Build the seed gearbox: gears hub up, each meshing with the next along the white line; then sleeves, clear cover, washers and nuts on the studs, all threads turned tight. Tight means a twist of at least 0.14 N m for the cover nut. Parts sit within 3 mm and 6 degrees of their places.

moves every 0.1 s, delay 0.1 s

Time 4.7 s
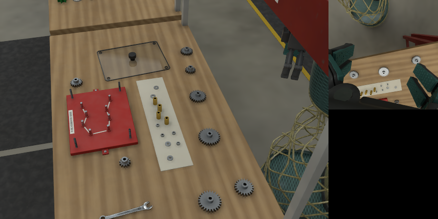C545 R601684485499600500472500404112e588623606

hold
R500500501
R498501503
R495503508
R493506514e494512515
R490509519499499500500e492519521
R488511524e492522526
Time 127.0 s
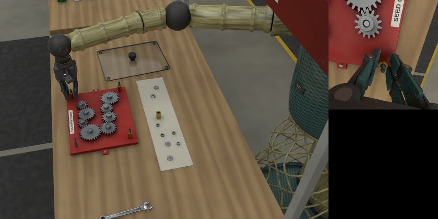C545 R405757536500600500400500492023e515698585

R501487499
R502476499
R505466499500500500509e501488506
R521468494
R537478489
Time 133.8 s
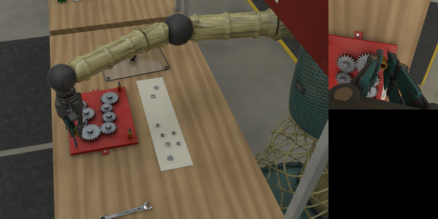C545 R423741470502600500400502492013e514691547

hold
hold
hold
R500500499
R499501499
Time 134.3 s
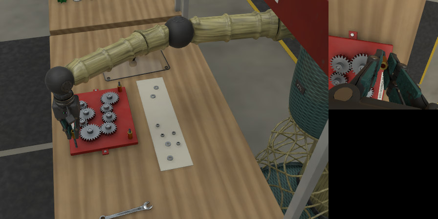C545 R421742470500600500400500492013e515691545

R498502499
R499503499
R500504499
R500505500
R500505500
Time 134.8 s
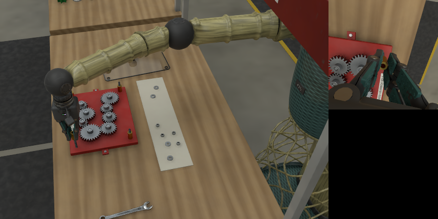C545 R420743469500600500400500492013e515692544

R500506500
R500505500
R500505500
R500505500
R500505500
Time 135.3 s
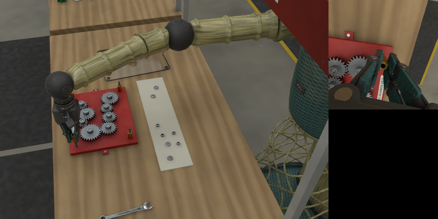C545 R420747469500600500400500492013e515694544

R500505500
R500505500
R500505499
R500505499
R500505500
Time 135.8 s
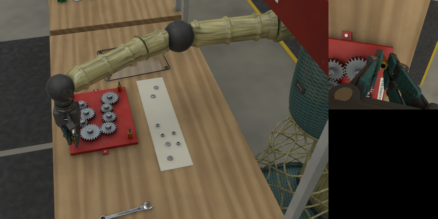C545 R420749469500600500400500492013e515695544

R500505500
R500505500
R500505500
R500505499
R500505499
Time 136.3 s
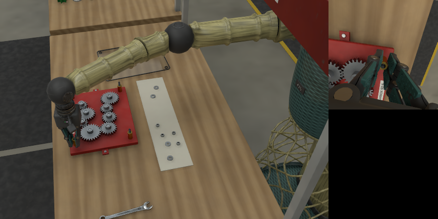C545 R420753469500600500400500492013e515697544

R500505500
R500505500
R500505500
R501505500
R501505499
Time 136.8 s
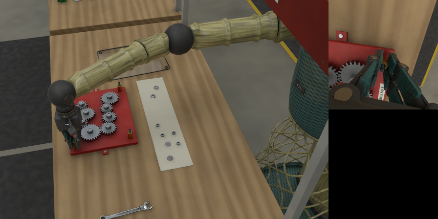C545 R420756469500600500400500492013e515698544

hold
hold
R500503500500500500510
R500502500
R500501500
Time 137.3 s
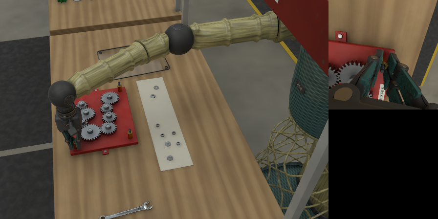C545 R420756469500600500400500492013e515698544

R500498500
R501493500
R501486500
R501475502
R502466506500502500527
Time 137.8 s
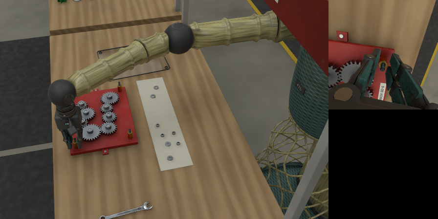C545 R420754469500600500400500492023e515697544

R507468521500506500500
R512478537500510500500
R514489549500513499500e498501565
R516496551500514499500e501505563
R517500549500514499500
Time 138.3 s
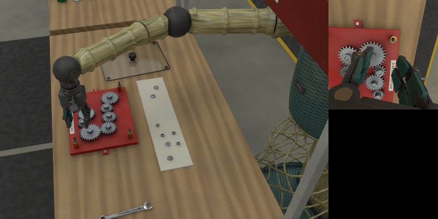C545 R425740484499600500400499505050e513691566

R517499549500514499500
R517499550500514499500
R516500551500514499500
R516501550500514499500e514506549
R516500549500514499500e516507548
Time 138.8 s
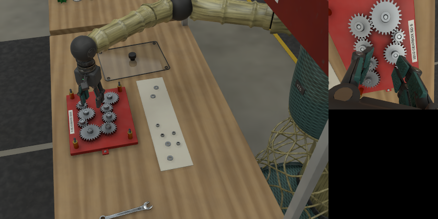C545 R433740508499600500404499529050e518693598

R516500549500514499500e518504547
R517501550500514498500e520503546
R516500550500514498500e520503542
R516500550500513499500
R516500550501513499500
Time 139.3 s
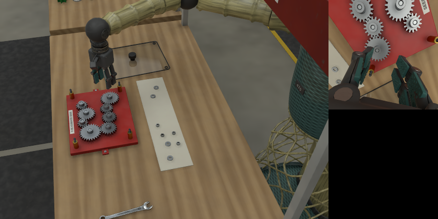C545 R442740538500600499417500555050e528695623

R517500550501514499500
R516500549500514499500
R516499548500514500500e527502536
R516499548500514500500e527501534
R516500549500513499500e528500532
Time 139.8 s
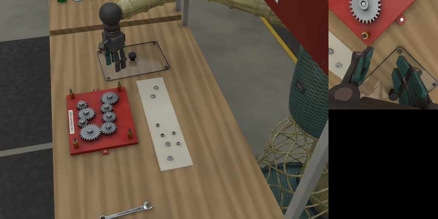C545 R451740566499600500434500575050e542695645

R516499549501513499500e528499530
R516499548501514499500e530498529
R516504548500514500500e531503528
R515510545500513500500
R513522536500510499500
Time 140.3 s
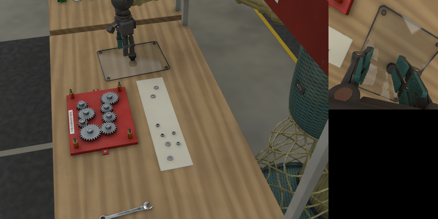C545 R460741593499600500456500590050e559695662

R508528524500506499500
R504524512501503500500
R502515504
R502506499
R501501498500500500500
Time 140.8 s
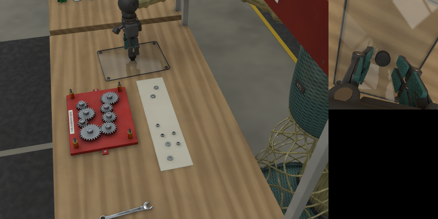C545 R464753605500600500466500594050e567697669

R500500499
hold
hold
R500502499
R500506499
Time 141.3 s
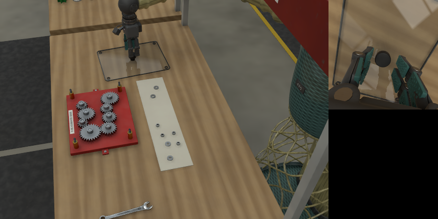C545 R464754605500600500466500594050e567697669

R500512499
R500515499
R501513499
R501509499
R500504500
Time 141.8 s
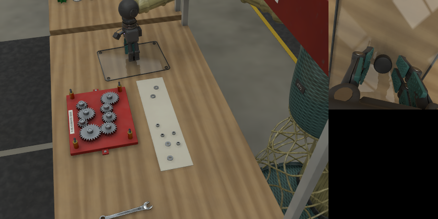C545 R463760605500600500466500594050e566698668

R500501500
hold
R501499499500500500474
hold
hold
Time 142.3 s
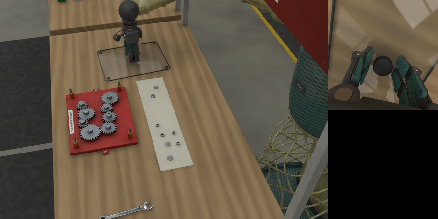C545 R463761605500600500466500594048e566699668

hold
hold
hold
R500495500
R500488499
R500474496500499500500
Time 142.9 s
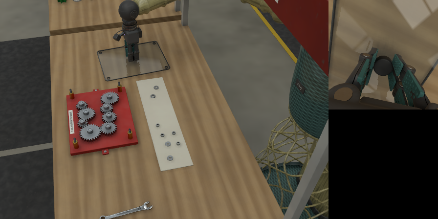C545 R463761605500600500466500594033e566698668

R499462492500497500500e497494498
R495457482500493500500e489494492
R492462470500488500500
R490474463500484500500
R490487460500483500500
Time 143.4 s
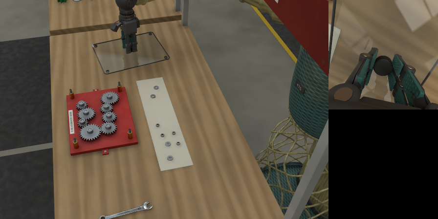C545 R461743598500600499456501590033e562695665

R490494460500483501500
R489497460500483501500e475503476
R490498459500483500500
R490498459500482500500
R490497460500482501500
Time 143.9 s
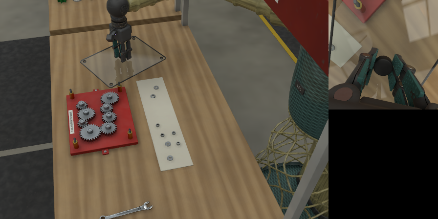C545 R455741576501600500428500570033e548695652

R490498460500483501500
R490498459500483501500
R490498459499483500500e479502471
R490498460499483500500e480503471
R490499461500483501500e481502470
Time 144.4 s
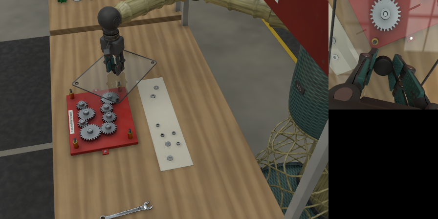C545 R449740554500600500409500541033e536695637

R490498460500483501500
R490497459500483500500
R490499459500483500500
R489497460500483501500
R490498460499483501500
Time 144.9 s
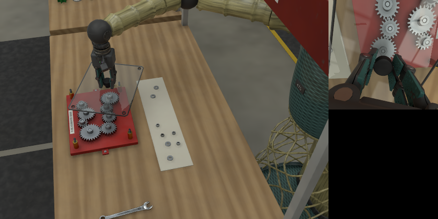C545 R443741532501600500400501509033e526694619

R491499460499483501500
R491500463500484501500
R492501468500486500500e490503469
R495502478500491500500
R498503488500495501500
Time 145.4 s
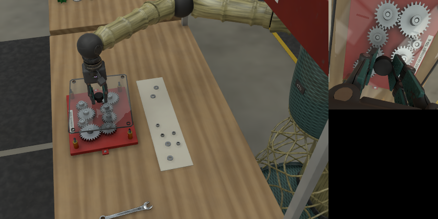C545 R438741512501600500403501477033e519694601

R499501495
hold
R500498500500500500500
hold
R501498500
R501499499
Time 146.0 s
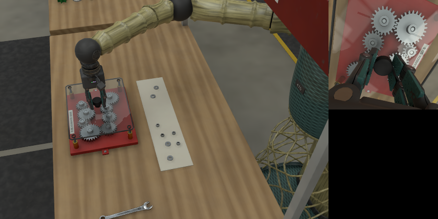C545 R437743508500600500404500473033e518695597

R502500498500500499500
R502502499
R501503500
R500503500
R500503500
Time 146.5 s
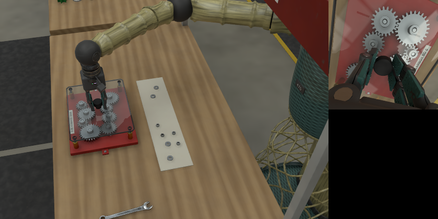C545 R437745508501600500404501473033e518695597

R501503499
R501503499
R501503500
R500503500
R500503500
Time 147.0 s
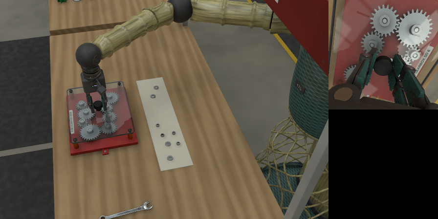C545 R437747508501600500404501473033e518697597

R501503499
hold
R501500500
hold
hold
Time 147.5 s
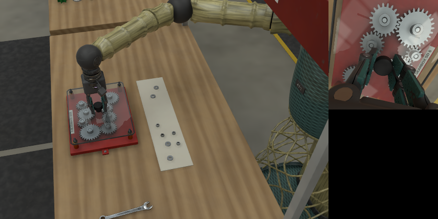C545 R437749508500600500404500472033e518697597

R500501500500500499510
hold
R500501500
R500499500
R501494500
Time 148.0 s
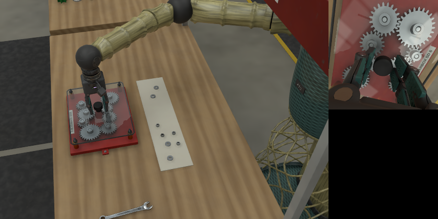C545 R437749508501600500404501472043e518697597

R501487500
R503475501
R507465504500500500489e501487506
R519466512500501500500
R532474520500501500500
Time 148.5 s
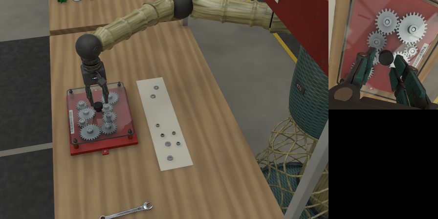C545 R439737510501600500404501473032e518693599

R540484526
R543494527500501500500e517502544
R544499527e519506543
R544500527
R545500528500501499500
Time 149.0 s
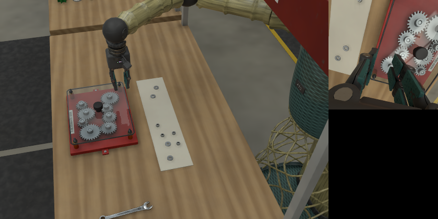C545 R461732524499600500403499474032e527691621

R544501528
R543507527e524505537
R541515525500501499500
R533528520
R523538514
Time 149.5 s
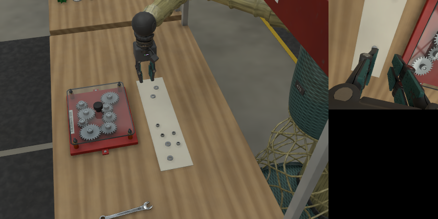C545 R484736538499600500403498476032e540693643

R512543507e510518511
R505540502e504518503
R502530500
R501518499
R501507499
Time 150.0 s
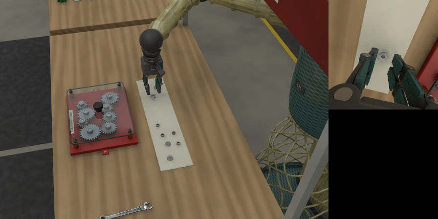C545 R489756541500600500403500476032e545701648

hold
hold
R500502500
R500506500
R500511499
R500513499
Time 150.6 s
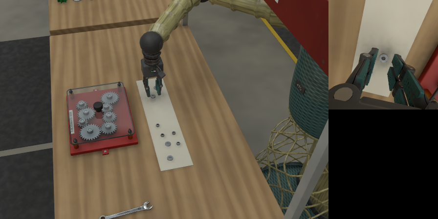C545 R489758541500600500403500476032e545702648

R500512499
R501508500500501500500
R501504500
R500501500500500500500
hold
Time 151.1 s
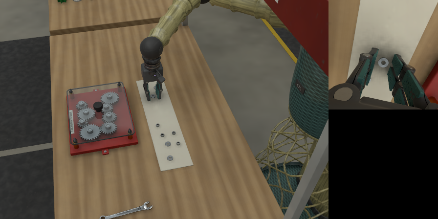C545 R489764541500600500403500477032e545703648

R500499499500500500482
hold
hold
hold
hold
R500500500500500500495
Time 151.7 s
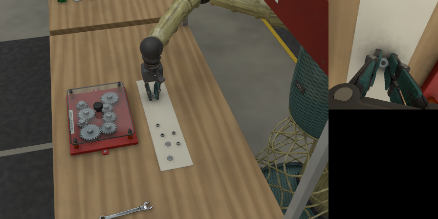C545 R489764541500600500403500476017e545703648

hold
hold
hold
R501495499
R500489499
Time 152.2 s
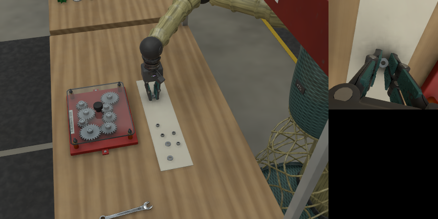C545 R489764541500600500403500476017e545703648

R499478497e498496498
R498468493
R495464482
R491467470
R487478460
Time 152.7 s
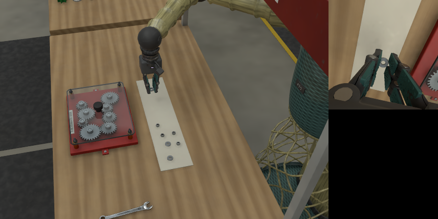C545 R487749536500600499403500477017e542699645

R485489455e473498461
R485496453e474504458
R485499453
R485500452
R485500452
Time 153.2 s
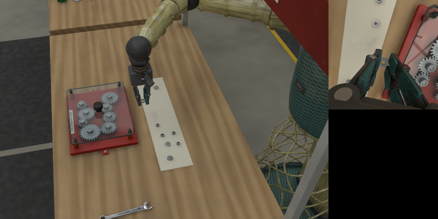C545 R479744511501600500403501476017e528697624

R485500452e481500454
R485501453e484501456
R486502458e487503459
R488503464
R492505475
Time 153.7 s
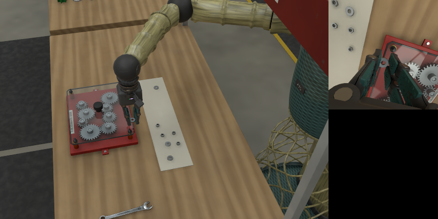C545 R471745486501600500403501477017e518697599

R496505486
R498503495
hold
hold
hold
R500501499
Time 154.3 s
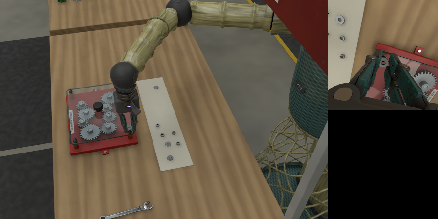C545 R469746481500600500403500476017e516698591

R500502499
R500504499
R500504499
R501505500
R501505500
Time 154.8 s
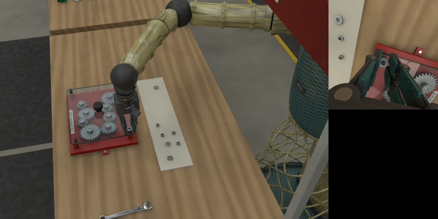C545 R469748480500600500403500476017e516698591

R500507499
R500505499
R500505499
R500505499
R500504500
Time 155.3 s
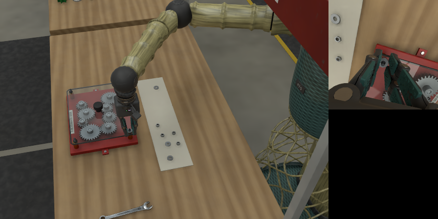C545 R469751480500600500403500476017e517700591

hold
hold
R500502500500500500510
R500502500500500500509
hold
R501500500
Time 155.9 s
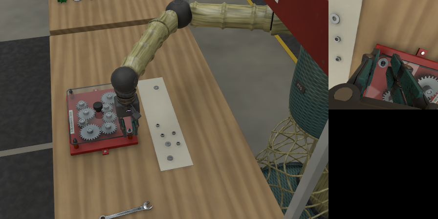C545 R469751480500600500403500476026e517700591

R501495500
R502489499
R510482493
R521479487500500500506e498495493
R533484481
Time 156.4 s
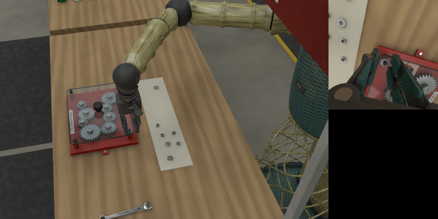C545 R472745479500600500403500477026e516697591

R540492476
R543497475
R544501475
R543507475e497506482
R539515476e498513483
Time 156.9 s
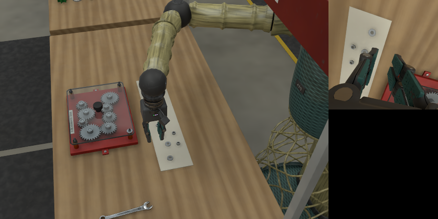C545 R492743467499600500403499476032e515696585

R530525482
R519529489500500499500
R510527495
R503517498
R501507500
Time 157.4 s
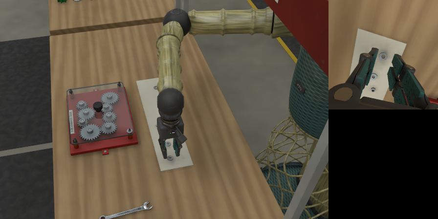C545 R506756459500600500403500477032e515703579

R501501500
hold
hold
R499503500
R499507500
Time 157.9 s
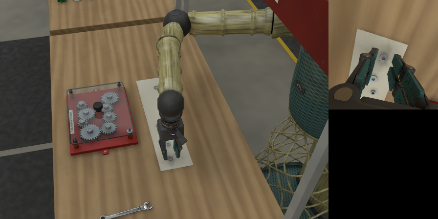C545 R506757459500600500403500477032e515704579

R500512500
R500514500e501510500
R500512500
R500509500
hold
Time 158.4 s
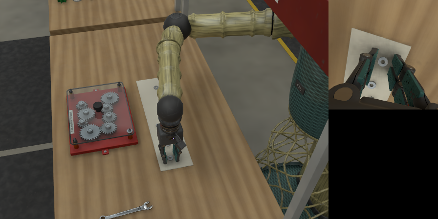C545 R506763459500600500403500477032e515708579

hold
R500501499500500500482
hold
hold
hold
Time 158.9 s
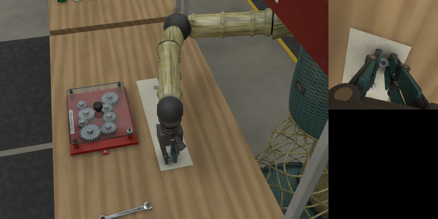C545 R505764459500600500403500477017e515708579

hold
R501501500500500500495
hold
hold
R501495500
R500488500
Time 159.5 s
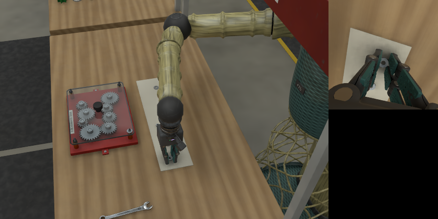C545 R506764459500600500403500477017e515708579

R498475503
R495466508e499483506
R489463518e501484516
R483468529e503486524
R478480538e506490534
